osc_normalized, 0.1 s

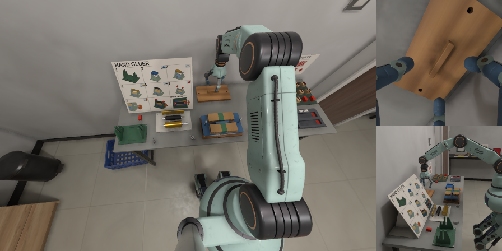R 608 -19 97, -1 -1 -100, 100 -1 -1, 73, tips 0 -45 146, 39 22 146, -38 22 146. Base. Camera 36 204 703, 44 -4 -90, -9 -100 0

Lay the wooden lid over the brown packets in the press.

[0.000, 0.000, 0.000, 0.000, 0.000, 0.000, -0.06, 0.000, 0.000, 0.000, 0.000, 0.000, 0.000, 0.000, 0.000, 0.000, 0.000, 0.000, 0.000]
